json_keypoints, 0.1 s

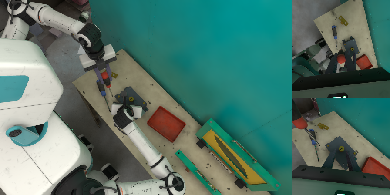R 432 -12 78, 48 38 -79, 61 -79 0, 42. L 391 91 235, 1 -11 -99, 93 -36 5, 28. Base. Camera 158 -332 1049, 33 26 -91, 69 -72 4
{"right": {"points": [374.6, -57.9, 172.7, 413.4, 12.2, 78.1, 451.6, -37.0, 77.8]}, "left": {"points": [389.7, 103.9, 354.4, 412.7, 82.0, 236.2, 368.3, 99.0, 234.0]}, "base": [0.0, 0.0, 0.000]}

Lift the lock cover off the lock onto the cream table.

{"right": {"points": [392.0, -44.6, 165.5, 430.9, 25.7, 71.0, 469.2, -23.5, 70.8]}, "left": {"points": [368.2, 131.5, 356.8, 376.1, 104.2, 239.8, 358.3, 113.3, 238.2]}}
